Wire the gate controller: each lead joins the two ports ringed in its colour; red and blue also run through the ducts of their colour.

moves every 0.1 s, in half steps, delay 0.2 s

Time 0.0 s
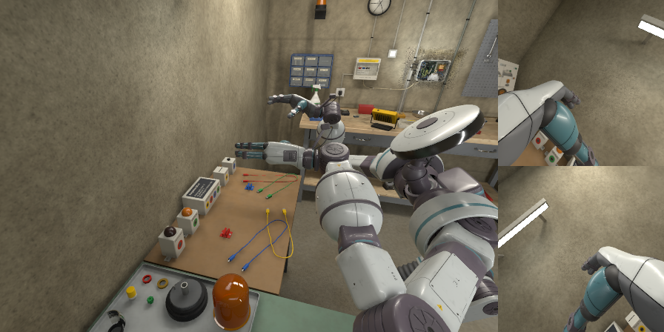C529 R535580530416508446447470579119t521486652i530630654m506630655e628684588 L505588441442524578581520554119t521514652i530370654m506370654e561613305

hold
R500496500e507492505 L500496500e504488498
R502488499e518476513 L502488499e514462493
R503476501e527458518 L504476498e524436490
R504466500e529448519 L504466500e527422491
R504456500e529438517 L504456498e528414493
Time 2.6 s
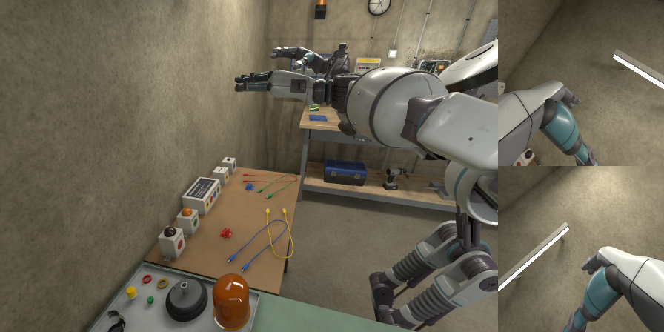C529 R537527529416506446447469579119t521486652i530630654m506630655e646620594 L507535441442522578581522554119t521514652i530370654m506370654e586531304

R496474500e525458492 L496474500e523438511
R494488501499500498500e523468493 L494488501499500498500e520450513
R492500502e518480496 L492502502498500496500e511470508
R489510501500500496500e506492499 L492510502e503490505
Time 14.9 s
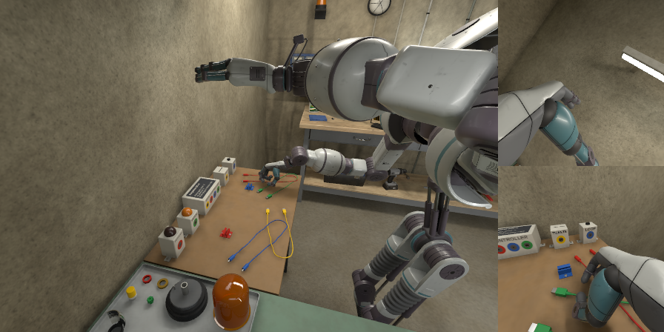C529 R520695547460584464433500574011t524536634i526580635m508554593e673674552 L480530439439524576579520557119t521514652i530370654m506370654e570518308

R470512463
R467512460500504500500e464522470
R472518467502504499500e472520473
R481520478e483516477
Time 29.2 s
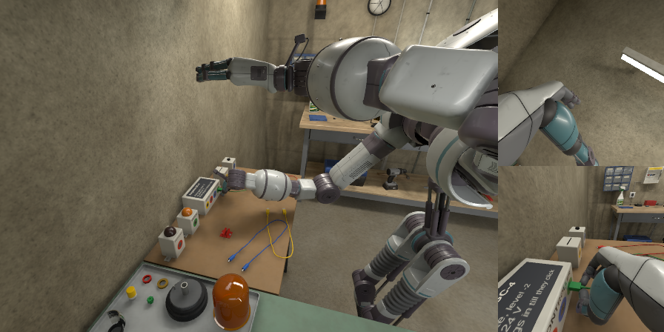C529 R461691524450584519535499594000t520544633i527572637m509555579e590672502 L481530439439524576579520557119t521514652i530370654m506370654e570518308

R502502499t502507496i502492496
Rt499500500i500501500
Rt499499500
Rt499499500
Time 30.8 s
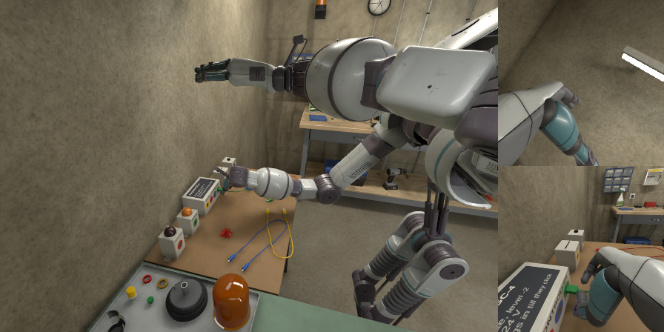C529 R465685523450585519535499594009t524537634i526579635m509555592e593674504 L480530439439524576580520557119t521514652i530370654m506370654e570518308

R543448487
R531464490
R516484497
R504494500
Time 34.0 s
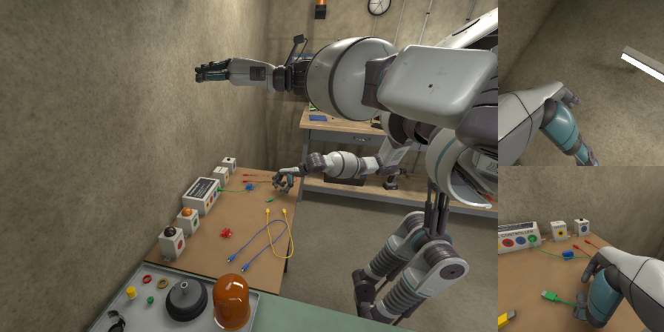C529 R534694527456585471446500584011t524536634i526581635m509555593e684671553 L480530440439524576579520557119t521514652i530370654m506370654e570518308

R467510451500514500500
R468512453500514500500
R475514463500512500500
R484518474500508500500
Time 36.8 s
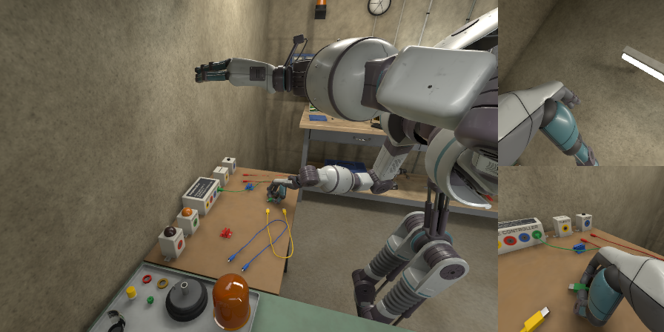C529 R525698515452585477457500590002t524541632i527573635m509554583e671683535 L480530439439524576579520557119t521514652i530370654m506370654e570518308

R455444448500524500500t501507497i501492496m500501497e407532426
R440458431502528499500t502509496i502490495e387534402
R429470420502528499500t502511495i502489494e379528392
R425476417502526499500t502513495i503487493m500501499e376510420
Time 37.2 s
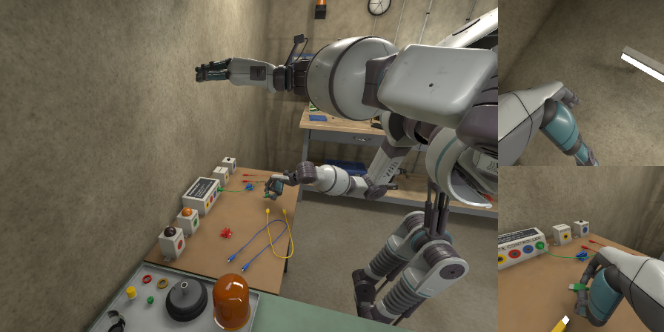C529 R518688506449585484471501596002t524541632i527573635m509555579e655689522 L480530440439524576579520557119t521514652i530370654m506370654e570518308

R424486418500524500500t502515494i503485492e376496444
R422490424500522500500t502516493i503484491e385490440
R423498423500520500500e398488419
R421498422500520500500e404484409
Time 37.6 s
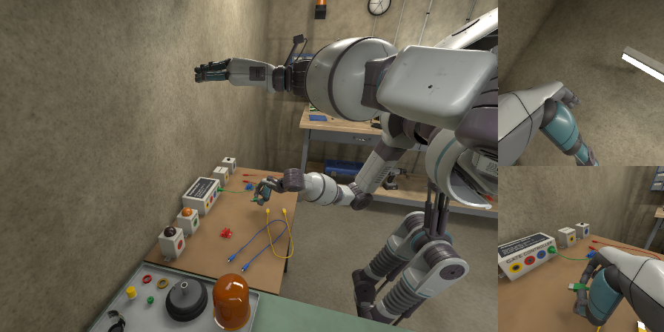C529 R502684490447585493488500599002t525542632i527573635m509556579e630689507 L480530439439524576579520557119t521514652i530370654m506370654e570518308

R421500422500520500500t502512495i503487493e409476410
R419506423500520500500t501509496i502490495m500500499e408468419
R416508426500520500500t501510496i502488494e397456452
R416510430500520500500t502512495i502487493e384442482
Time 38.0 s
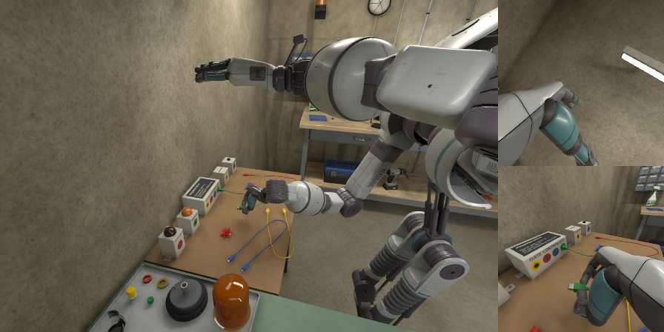C529 R486684475447585501503500600002t525542632i528573635m509556578e611685489 L480530439439524576579520557119t521514652i530370654m506370654e570518308

R413512438500522500500t502514493i503485491m500500501e376430492
R410514442500522500500t502516492i503484490e377420485
R410518451497524499500e382412477
R412516461497524499500t502517492i502482490e389406469
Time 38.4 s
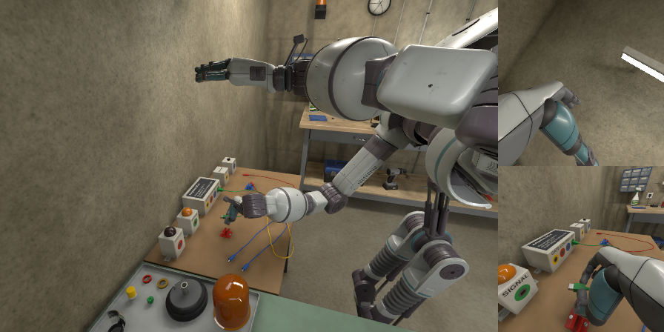C529 R468687462448585510518499598002t525542632i528573635m509556578e587671485 L480530440439524576579520557119t521514652i530370654m506370654e570518308

R432514480497522499500i504482490e413416473
R453512493497516499500e441438481
R477508502497508499500e468464497
R492502501e485484505
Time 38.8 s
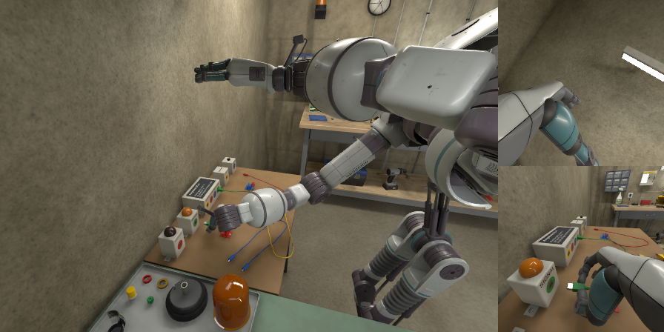C529 R453690457450585518534500594002t523542633i527573636m509556579e568654480 L480530439439524576579520557119t521514652i530370654m506370654e570518308

Rt504516493i503484491e495496509
Rt503512495i502488493m500500499
R501502497500500500500t503508497i502492496
R499500498
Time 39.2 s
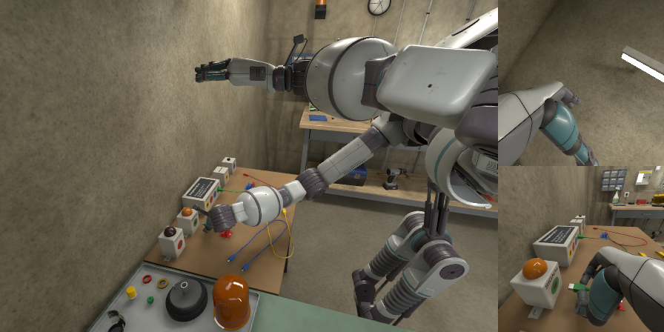C529 R452690458450585518535500594002t524542633i527572636m509556579e566652480 L480530440439524576579520557119t521514652i530370654m506370654e570518308

hold
hold
hold
R488500503499498498500e490488502
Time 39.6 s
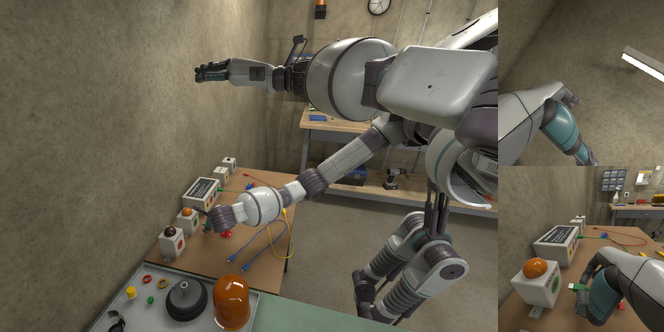C529 R452690457450585518535500594002t524542633i528572636m509556578e566652480 L480530439439524576579520557119t521514652i530370654m506370654e570518308

R477500508500498496500e479476503
R471498509500498496500t502509496i501491495m500500501e473468503
R476500506500498496500t502508497e477472502
R485500505501498497500e483478506
R493498503e490486507
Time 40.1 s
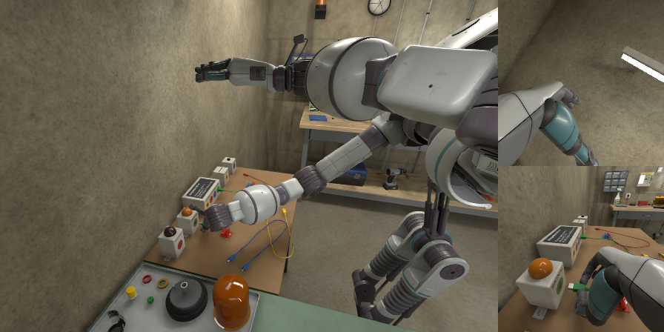C529 R448690458452586518534499594002t524542633i527572636m509556578e562647481 L480530439439524576579520557119t521514652i530370654m506370654e570518308

Re496494506
R500498500
hold
hold
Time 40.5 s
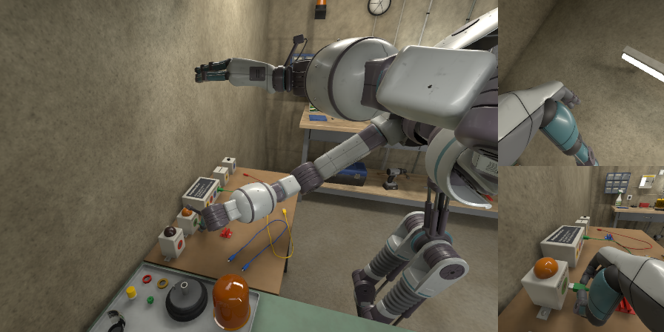C529 R447690459453586518533498594002t525541633i527572636m509556579e561645481 L480530439439524576579520557119t521514652i530370654m506370654e570518308

R494500501500498500500
R486500504e490488507
R485500505e486482508
R487500506t503509496e487482506
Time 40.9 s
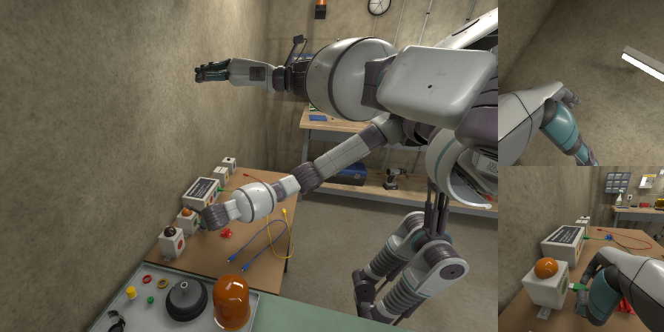C529 R446690459453586518532498595002t525541633i527572636m509556579e560644482 L480530439439524576579520557119t521514652i530370654m506370654e570518308

R488500503t502508497e491482504
R490498502e491482504
R493500503t503510496i502490495
Rt503512495i502488494
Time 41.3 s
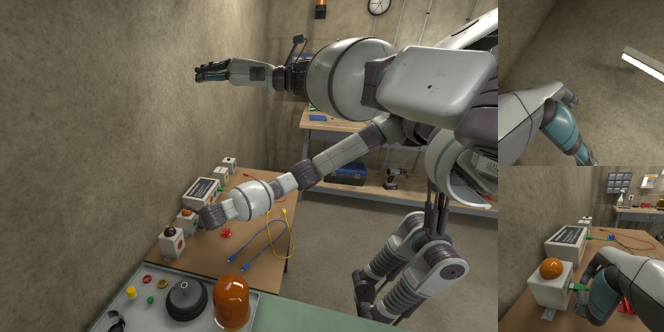C529 R443690460453586518532498595002t524541633i527573636m509556579e557640483 L480530439439524576579520557119t521514652i530370654m506370654e570518308

Rt503514494i503487492
Rt503515493i503485491
Rt504517492i504483490
Rt504518492
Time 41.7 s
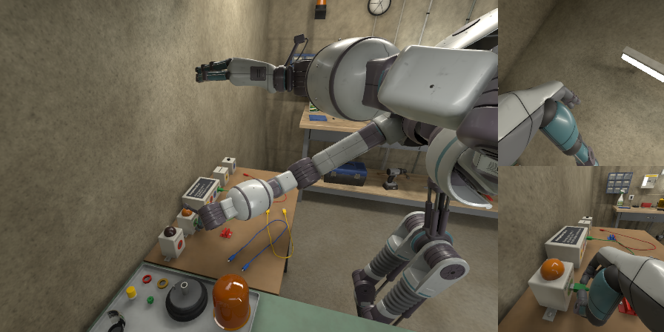C529 R443690460453586518532498595002t524542633i527573636m509556579e557640483 L480530439439524576579520557119t521514652i530370654m506370654e570518308

hold
hold
hold
hold
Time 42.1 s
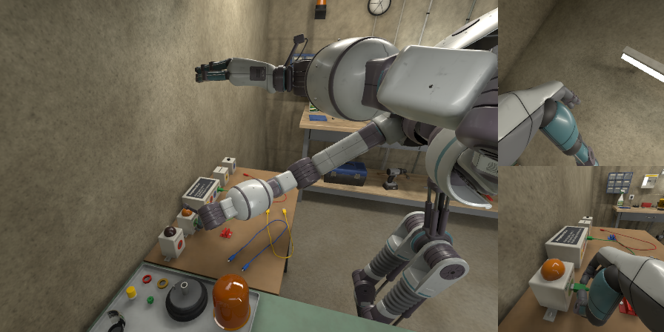C529 R443690460453586518532498595002t524542633i527572636m509556579e557640483 L480530439439524576579520557119t521514652i530370654m506370654e570518308

hold
hold
R494502501
R489502500e493488499
Re492488501
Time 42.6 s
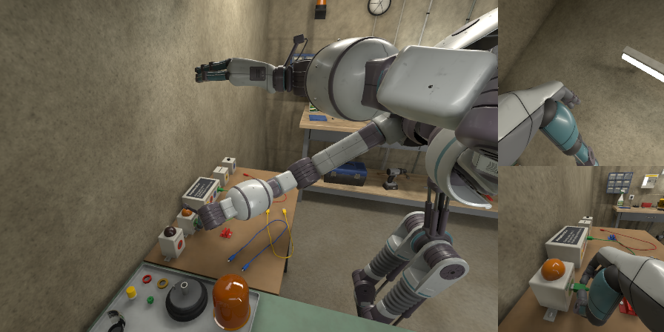C529 R443690460453586518532498595002t524542633i527573636m509556579e557640483 L480530439439524576579520557119t521514652i530370654m506370654e570518308

hold
hold
hold
hold
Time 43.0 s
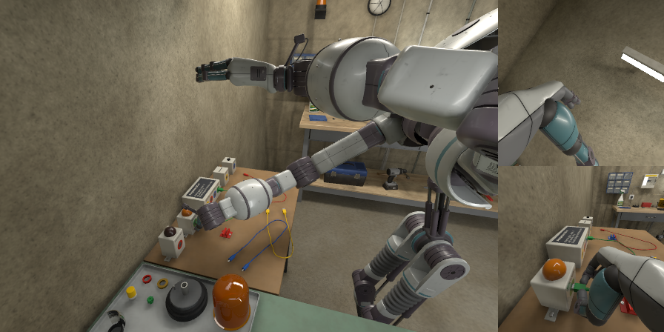C529 R442690460452586518532498595002t524542633i527573636m509556579e556639483 L480530439439524576579520557119t521514652i530370654m506370654e570518308

hold
R490504502t505520490i504480488
R485504505t506525486i505476484e492482497
R481504506t506526485i506475483e488476497
R481502506t505527485e488476497
Re492484497
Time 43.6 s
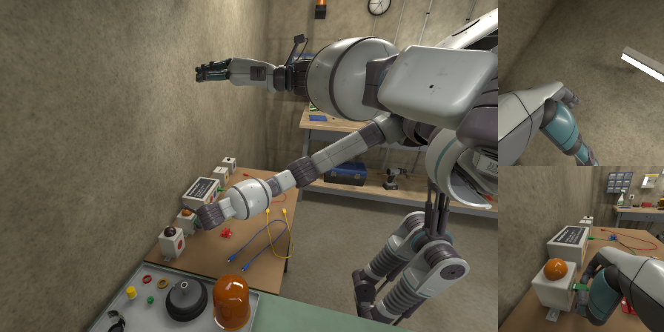C529 R441690461452586518532498595002t525542633i527573636m509556579e555636483 L480530439439524576579520557119t521514652i530370654m506370654e570518307

hold
hold
hold
hold
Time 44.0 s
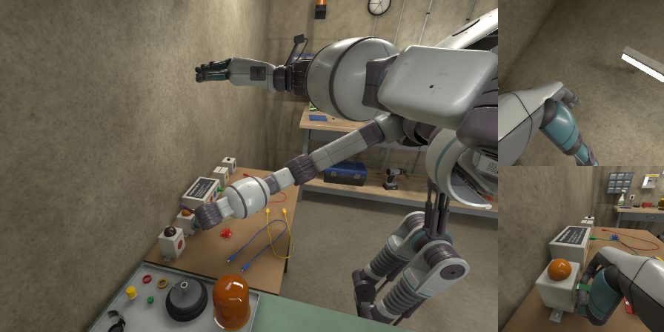C529 R440690461452586518532498595002t524542633i527573636m509556579e554635482 L480530439439524576579520557119t521514652i530370654m506370654e570518308

hold
hold
hold
hold
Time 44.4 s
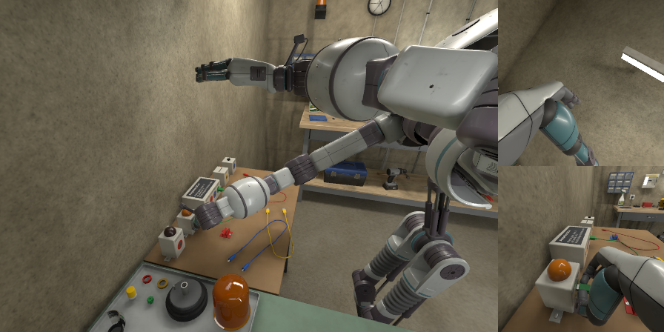C529 R440690461452586518532498595002t523542633i527573636m509556579e554635483 L480530439439524576579520557119t521514652i530370654m506370654e570518308

R498502501t505520490i504480488e497492503
Rt502507497i502492496
Rt500499500i499500500
Ri499501500
Rt500499500i499501500
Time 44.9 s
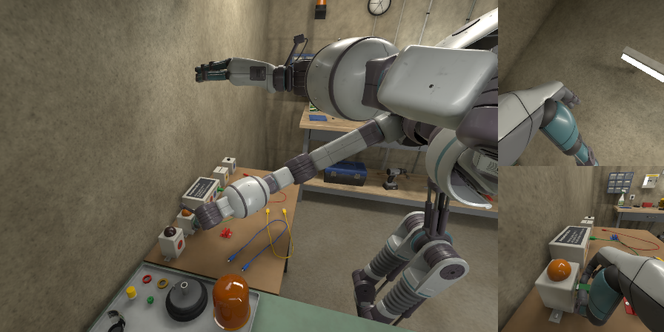C529 R440690461452586518532498595002t523542633i527573636m509556579e553634483 L480530439439524576579520557119t521514652i530370654m506370654e570518308

Rt500499500i500501500
Rt500497500i499503500
Rt500496500i499504500
hold
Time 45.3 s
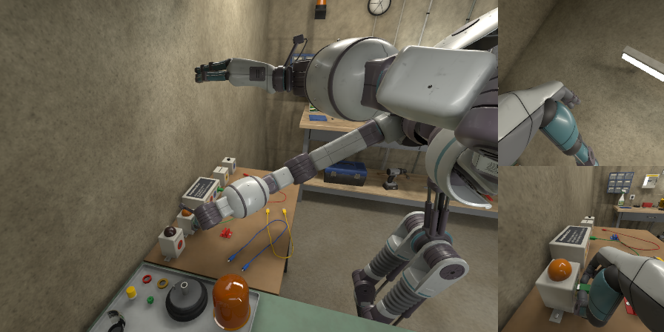C529 R439691461453586518532498595006t523539633i526575636m509556579e553634483 L480530439439524576579520557119t521514652i530370654m506370654e570518308

Rt501499500i500502499m500499506
Rt501501500m500498509
R507500497m500498509
R517500494m500500507e503506521
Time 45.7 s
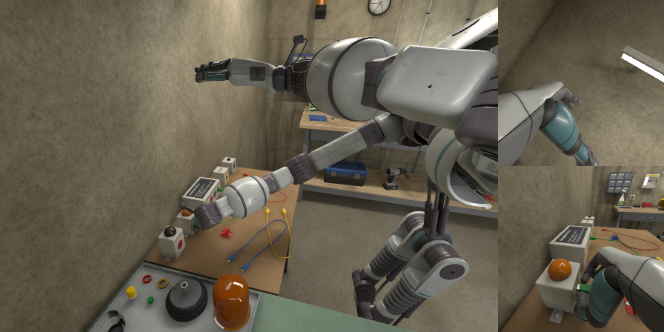C529 R439691461453586518532498595009t524537633i526579635m509555584e553634483 L480530439439524576579520557119t521514652i530370654m506370654e570518308

R524502494m500500505e505510526
R524502496e508514523
R524502496500500500500m500500502e510514517
R520502495
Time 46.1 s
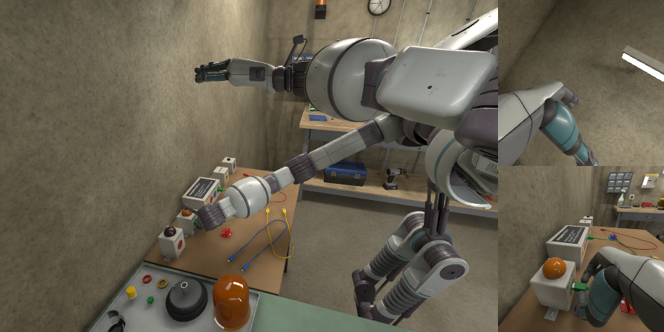C529 R444691460452586518532498595008t524538633i526579635m509554592e554636487 L480530439439524576579520557119t521514652i530370654m506370654e570518307

R512502497
hold
hold
Rt500501500i500498500
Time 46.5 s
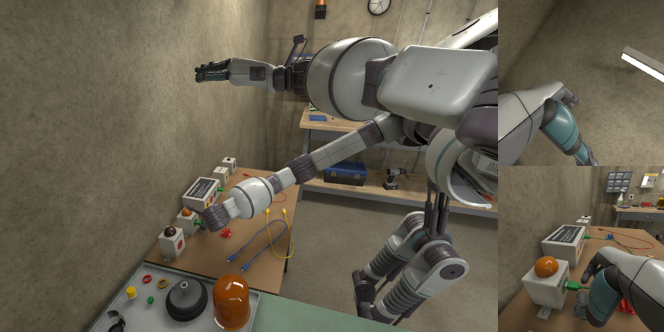C529 R446691459452586518532498595008t524538633i526579635m509554592e555638489 L480530439439524576579520557119t521514652i530370654m506370654e570518308

R500500500t500504500i500495500
hold
Rt500504500i501495500
Rt500503500i501495500
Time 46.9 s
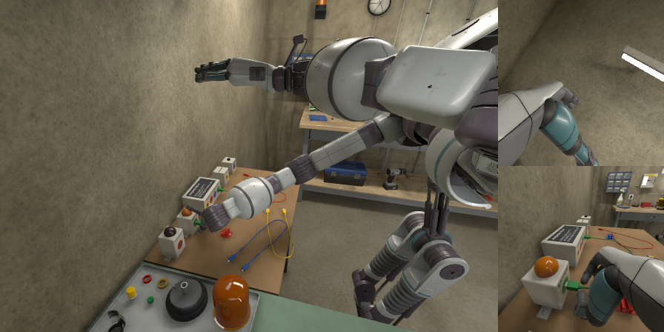C529 R446691459452586518532498595003t524541633i527575635m509554592e555637489 L480530439439524576579520557119t521514652i530370654m506370654e570518308

Ri501495500
Rt500503500i500495500
Rt501503499i501496498
Rt502513493i503487492m500500497
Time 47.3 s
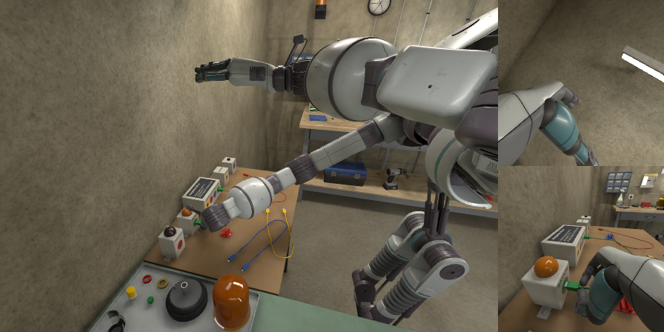C529 R446691459452586518532498595000t524543634i527571636m509554592e555637489 L480530439439524576579520557119t521514652i530370654m506370654e570518308

Rt504522487i505479485m500499496
Rt504525484i505475482
Rt504527484i505473481m500500496
Rm500500496
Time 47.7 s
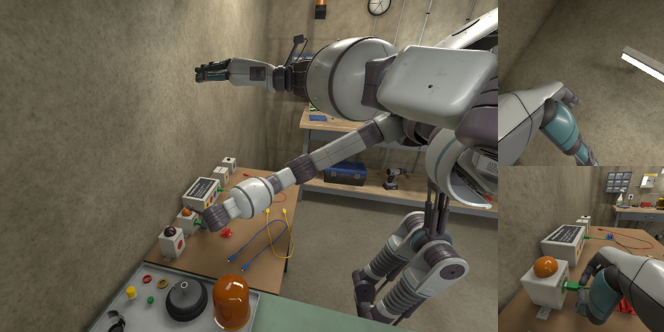C529 R446691459452586518532498595000t524543633i527571636m509553589e555637489 L480530439439524576579520557119t521514652i530370654m506370654e570518308

Rm500500496
Rm500500496
hold
Rm500500496
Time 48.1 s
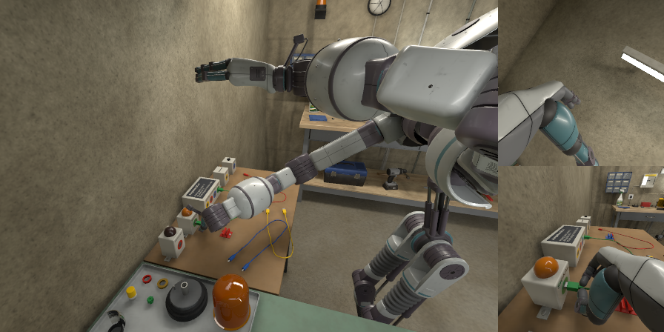C529 R446691459452586518532498595000t523544634i527571637m509554584e555637489 L480530439439524576579520557119t521514652i530370654m506370654e570518308

hold
R492502501
R484502503m500502498
R477500504
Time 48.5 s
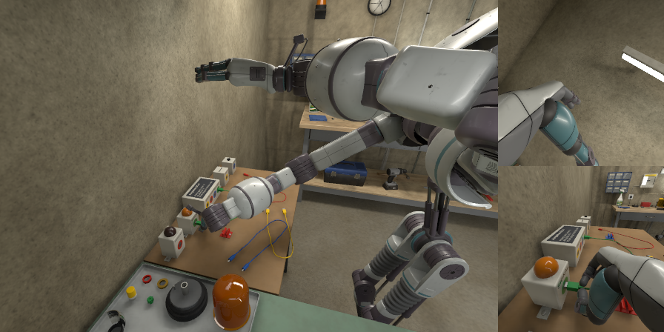C529 R446692460453586518532498595000t523546633i527569636m509554580e555637488 L480530439439524576579520557119t521514652i530370654m506370654e570518308

R471498504e487476491
R473498503
hold
hold
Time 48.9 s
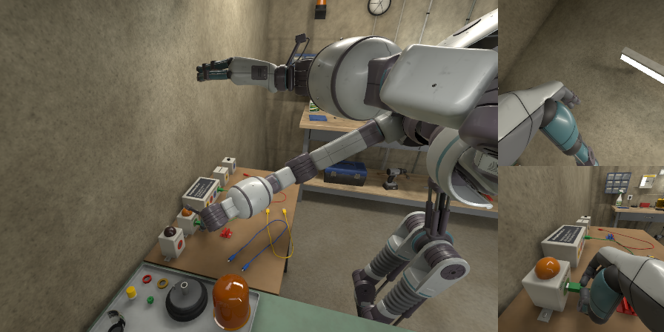C529 R445692461453586519533498594000t519548632i527570636m509556579e554635487 L481529440439524576579521557119t521514652i530370654m506370654e570518308

hold
hold
hold
hold
